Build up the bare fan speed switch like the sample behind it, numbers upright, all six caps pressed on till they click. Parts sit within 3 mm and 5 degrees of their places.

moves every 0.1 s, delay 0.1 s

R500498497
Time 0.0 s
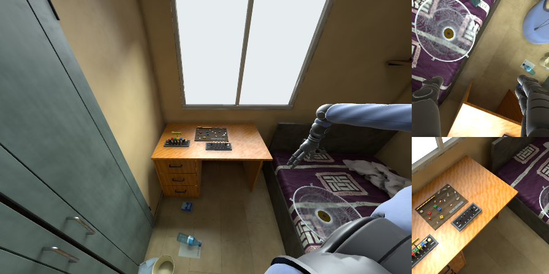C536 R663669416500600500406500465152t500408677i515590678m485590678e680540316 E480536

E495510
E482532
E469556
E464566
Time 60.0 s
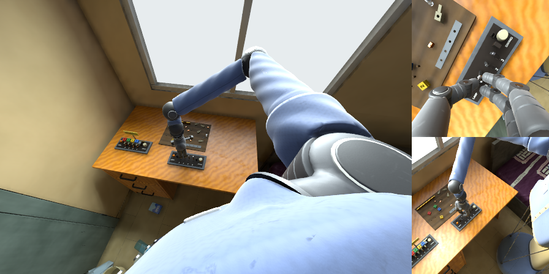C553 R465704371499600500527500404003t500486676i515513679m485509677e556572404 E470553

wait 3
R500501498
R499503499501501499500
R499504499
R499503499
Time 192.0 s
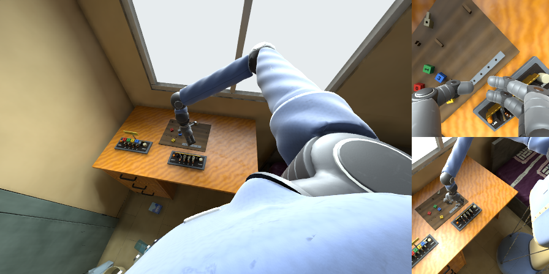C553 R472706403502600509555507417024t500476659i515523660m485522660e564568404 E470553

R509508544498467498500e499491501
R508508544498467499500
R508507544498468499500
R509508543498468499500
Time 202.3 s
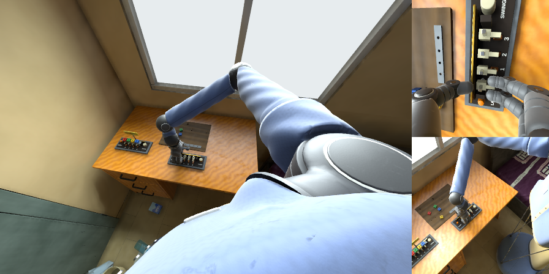C553 R459717373503599516482516403025t500475659i515523660m485523661e545586401 E470553

R501481501e506487504
R503476504499501500500t500499500i500502500m500502499e507478505
R508481511497501500500e516478505
R513489520496500501500
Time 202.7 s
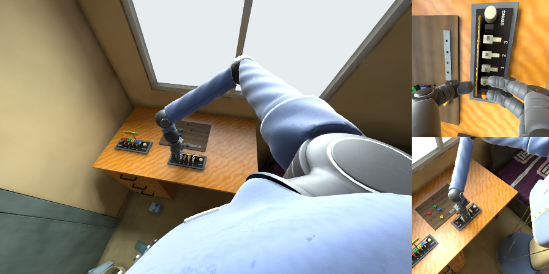C553 R460709375502599515481515403026t500475659i515524660m485523660e546580402 E470553

R518497529495500501500t500499500
R521504534494500501500
R521512534494500501500
R519516532495500501500
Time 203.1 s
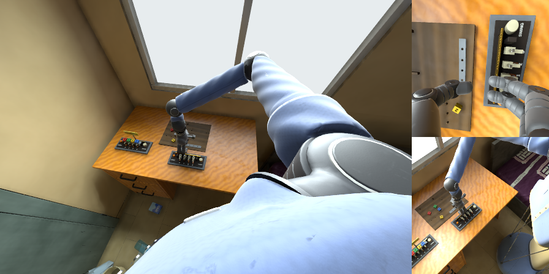C553 R468709388501600507481507402028t500474659i515525660m485525660e560576403 E470553

R516518527496500501500e520506497
R512518519497501501500e512505498
R507512511e508506498
R504506504500500500500
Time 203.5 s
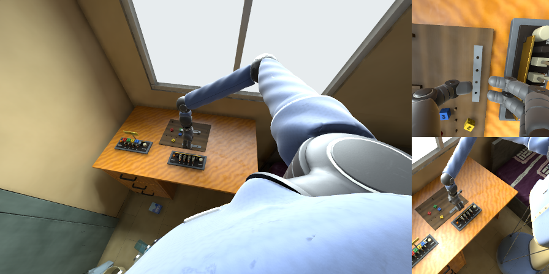C553 R475717399500600500480500402028t500474659i515525660m485525660e568578402 E470553

R501501501
hold
hold
hold
hold
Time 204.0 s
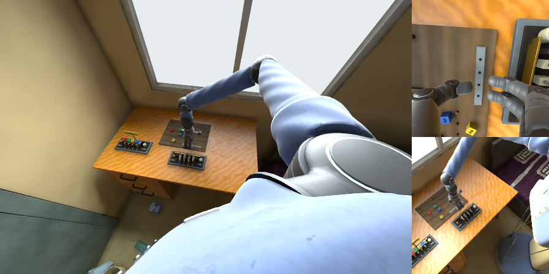C553 R475719400500600500480500402028t500474659i515525660m485525660e569579402 E470553

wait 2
R500503499500500501500
R501507499
R502510499
R501512499499500500500
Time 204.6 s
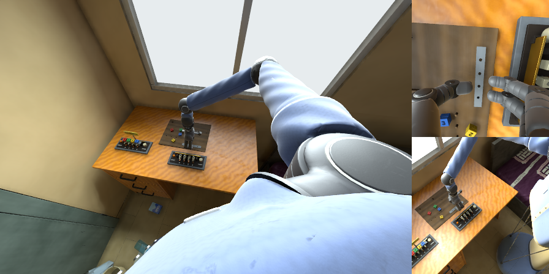C553 R476721400499600500480500402028t500474659i515525660m485525660e570580401 E470553

R500512499
R500509499
R500505499
R500502499
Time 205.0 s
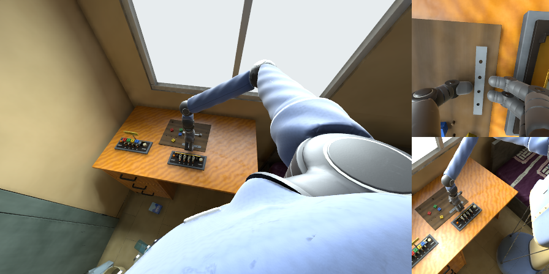C553 R476726400499600499480499402028t500474659i515525660m485525660e569584401 E470553

hold
hold
Rt500505500i500495500m500495500
hold
Rt500505500i500495500
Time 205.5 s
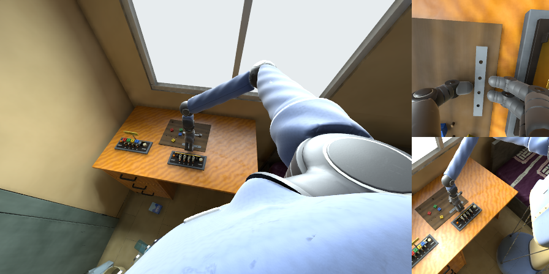C553 R476727400499600499480499402026t500475659i515524660m485524660e569584401 E470553

Rt500503500i500495500m500495500
Rt500503500i500495500m500495500
Rt500503500i500495500m500495500
Rt500503500i500495500m500495500
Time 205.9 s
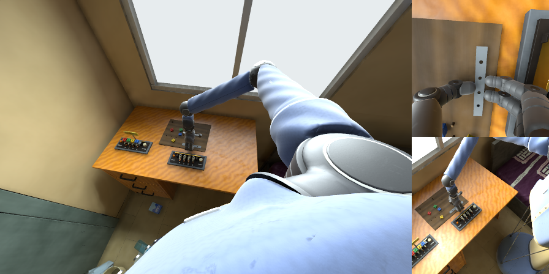C553 R476727400499600499480499402014t500480659i515517660m485517660e569584401 E470553

Rt500500499i500499500m500499500
Rt500502498i500498499m500499499
Ri500498498m500499498
Rt500504498i500497498m500497498
Rm500497499
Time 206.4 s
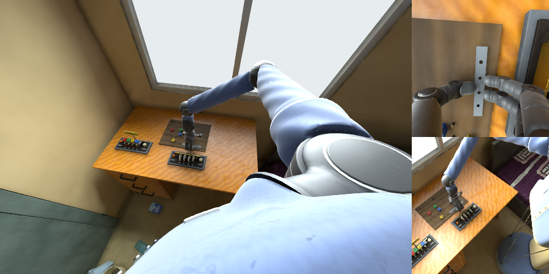C553 R476727400499600499480499402013t500481659i515516660m485516660e569584401 E470553

hold
hold
R500494499
R500487498
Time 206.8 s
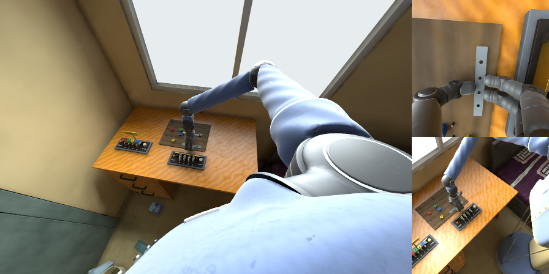C553 R476727400499600499480499402013t500481659i515516660m485516660e569584401 E470553

R499480496
R498474491e502485503
R496471480
R494471468
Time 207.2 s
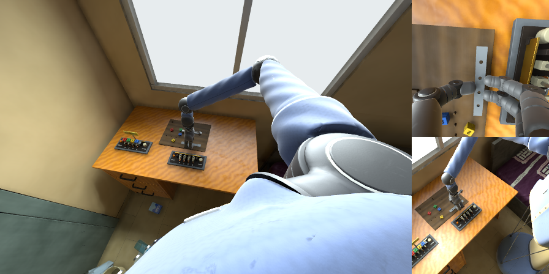C553 R475717397499600500480499402013t500481659i515516660m485516660e570579401 E470553

R492476457
R491482451500499499500
R491490454
R492497462
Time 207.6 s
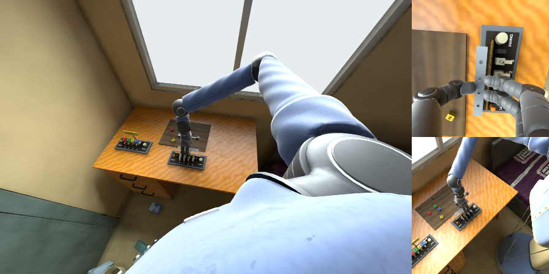C553 R472708379499600500481500402013t500481659i515516660m485516660e568577402 E470553

R495502476e490505500
R498503487e495502500
R499501495
R500500498
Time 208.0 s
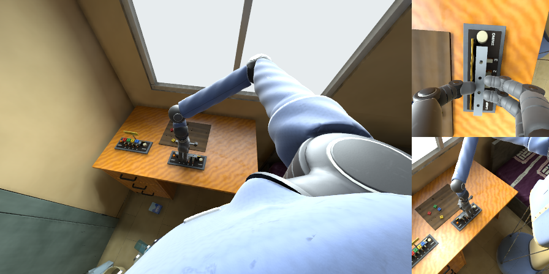C553 R471710370500600500481500402013t500481659i515516660m485516660e563579402 E470553

hold
hold
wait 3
R499501499
R499503499
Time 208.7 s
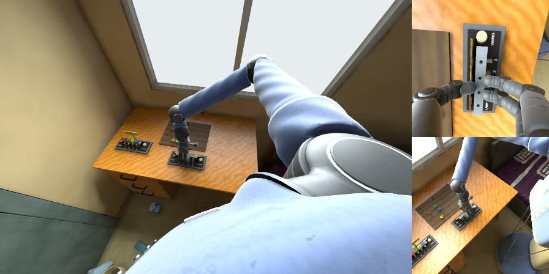C553 R470710370500600500481500402013t500481659i515516660m485516660e563579402 E470553

R500503499
R500502499
R499503499501499501500
R499503499
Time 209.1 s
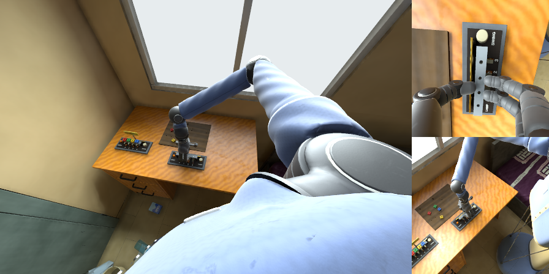C553 R470712370500600500481500402013t500481659i515516660m485516660e563580402 E470553

R500504498500500500500
R500505498
R500504499
R500503499
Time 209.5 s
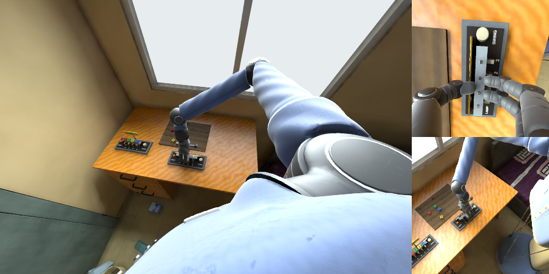C553 R470714370499600500482500402013t500481659i515516660m485516660e563581402 E470553

hold
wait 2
Rt500502499i500498499m500498499
Rt500499500i500499500m500499500
Rt500498500i500502500m500502500
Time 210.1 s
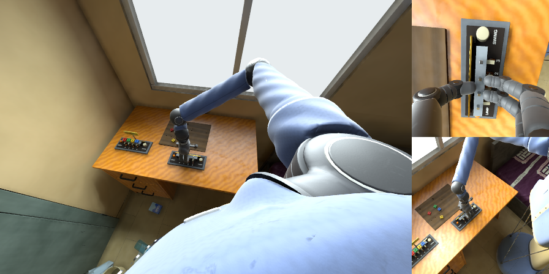C553 R470715370499600500482500402013t500481659i515516660m485516660e563582402 E470553

Rt500497500i500503500m500503500
Rt500497500i500506500m500506500
hold
hold
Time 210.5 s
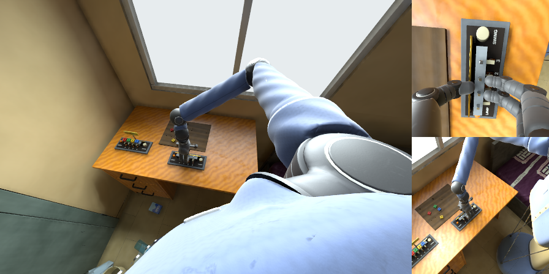C553 R470715370499600500482500402018t500478659i515518660m485518660e563582402 E470553

hold
R500497499
R500492499
R499488500500499500500
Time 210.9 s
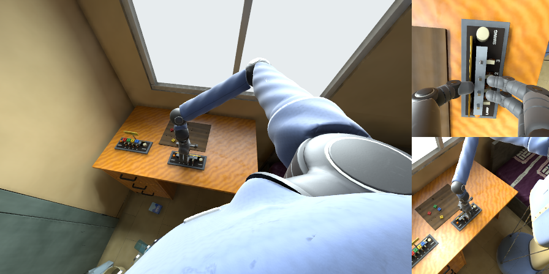C553 R470714370499600500482500402022t500477659i515521660m485521660e563582402 E470553

R497484502500497500500
R493484508501491500500t500497500i500504500m500504500
R488488519501483500500
R483494528500474499500t500497500i500503500m500503500e487487503
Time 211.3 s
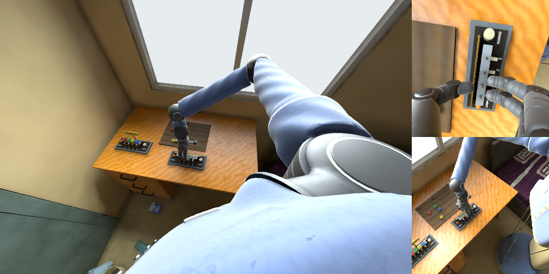C553 R468708374499600501492500400025t500475659i515523660m485523660e563578403 E470553

R480497536500467499500e481486503
R477499541500464500500e480486503
R477502542500462500500e478489502
R476503542501461501500e475491501
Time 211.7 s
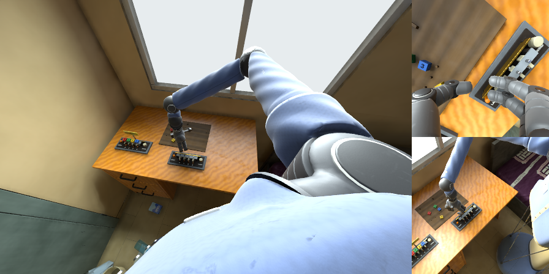C553 R459708390500600499542499409029t500474659i515525660m485525660e555572404 E470553

R477505542501462501500e473492500
R476505542501462501500e468491500
R476506542502461500500e467493498
R477507542502461500500e464497497
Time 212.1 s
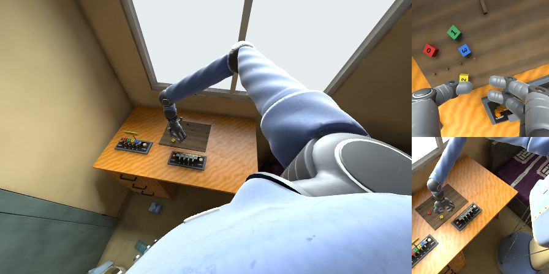C553 R449711409500600499585500448029t500473659i515525660m485525660e542567404 E470553

R476506542501462501500e461495496
R477507540501463501500
R478505539501464500500
R481504534501468500500e466507491
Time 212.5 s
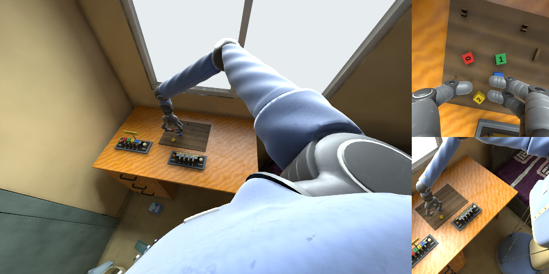C553 R439714428500600499600500503029t500473659i515525660m485525660e526564402 E470553

R484503527501475501500e476516493
R491503517501483501500e485515495
R495502508502491500500e491512496
R498500502501497500500e497510497
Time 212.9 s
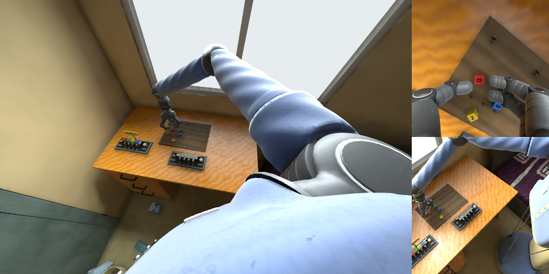C553 R433717439499600499593501537029t500473659i515525660m485525660e515567399 E470553

R500499499501499500500
R500498499
hold
hold
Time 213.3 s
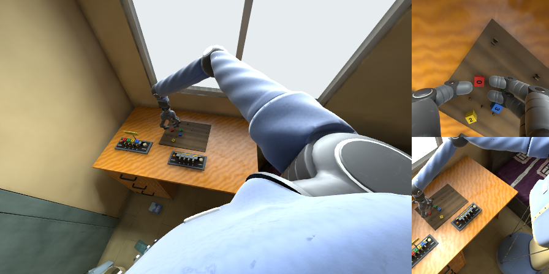C553 R433717439500600500592500538029t500473659i515525660m485525660e515569399 E470553

hold
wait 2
R500498498500502500500
R500499498500505500500
R500499499500513500500
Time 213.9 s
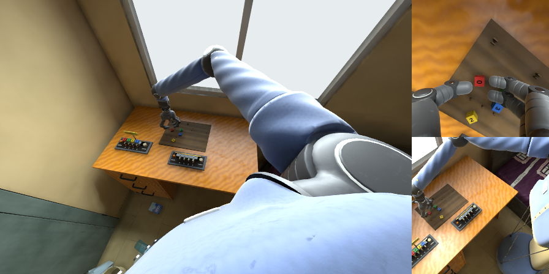C553 R433717439499600500593500536029t500473659i515525660m485525660e515569399 E470553

R500499499500521500500
R500499498500528500500
R500499497500533500500
R499498498500535500500
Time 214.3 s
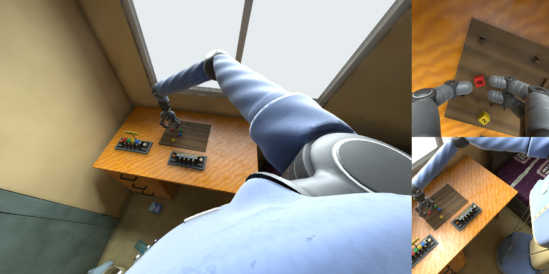C553 R433717439499600500600501501029t500473659i515525660m485525660e517573399 E470553

R500499498500536500500
R500499499500536500500
R499499498500536500500
R499499498500536500500
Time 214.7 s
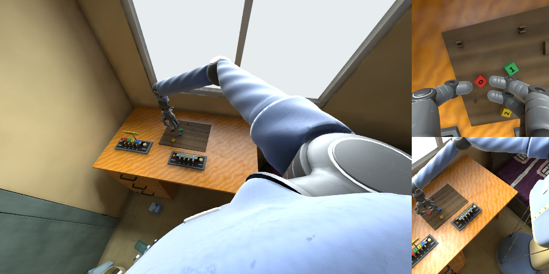C553 R433717439499600500586500448029t500473659i515525660m485525660e521579399 E470553

R499498498500536500500
R500498498500536500500
R500498498500536500500
R500499498500536500500
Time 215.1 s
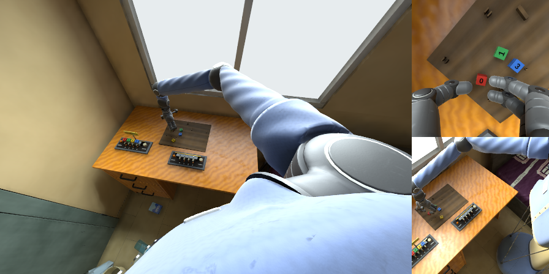C553 R433717439499600500545500411029t500473659i515525660m485525660e523585398 E470553

R499499499500536499500
R499499498500535499500e497511495
R499499497500535500500
R500498499500536500500
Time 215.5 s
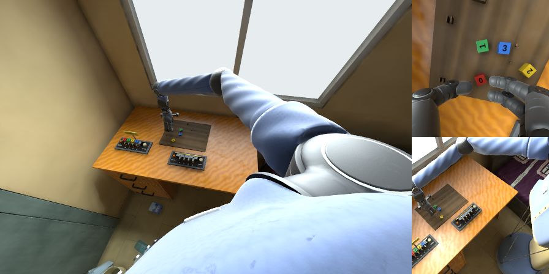C553 R433717439500600500492500400029t500473659i515525660m485525660e524590397 E470553

R500499498500536500500
R500498498500536500500
R500499498500536500500
R499499498500535500500
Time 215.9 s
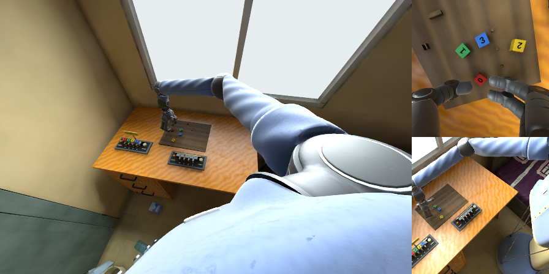C553 R433717438499600499440499420029t500473659i515525660m485525660e526596395 E470553

R499498498500532500500
R499498498500526499500e496505496
R500499498500520500500
R499498499501512500500
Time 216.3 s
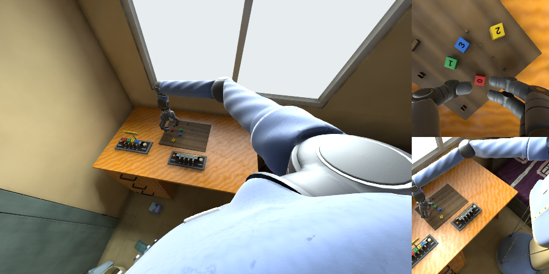C553 R432718438500600499411499454029t500473659i515525660m485525660e526600394 E470553

R500498499500505500500
R499498499500501500500
hold
hold
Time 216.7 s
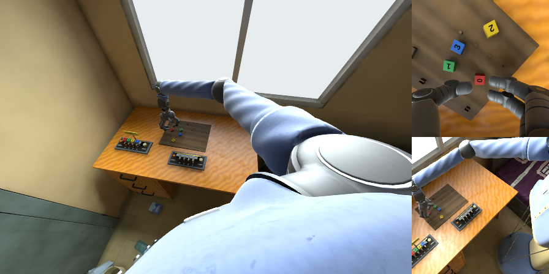C553 R432718438499600499408499461029t500473659i515525660m485525660e526600394 E470553

R500498498
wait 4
R501502499
R501507498
R501510498500501500500
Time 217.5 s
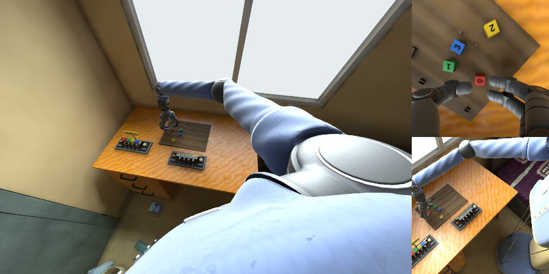C553 R433719438499600500408499461029t500473659i515525660m485525660e526600394 E470553

R501512498
R501511499
R500509499
R500505499
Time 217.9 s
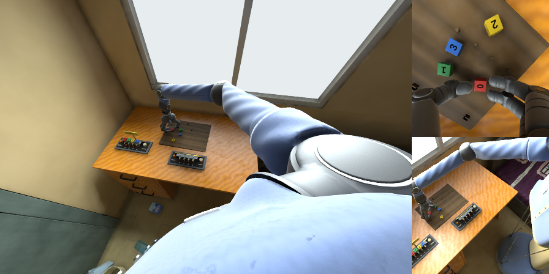C553 R433724438500600499408499462029t500473659i515525660m485525660e525603393 E470553

R500502498
hold
hold
Rt500507500i500495500m500495500
hold
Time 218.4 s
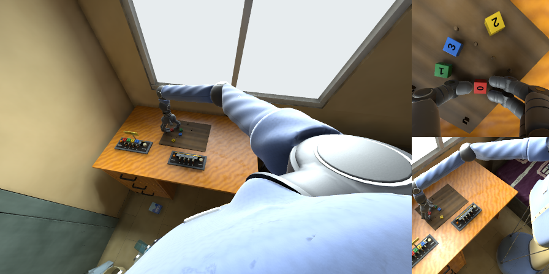C553 R433726438499600499408499462029t500473659i515525660m485525660e525604392 E470553

Ri500495500m500495500
Rt500498500i500498500m500499500
Rt500500499i500498499m500498499
R500499499t500503497i500497498m500496498
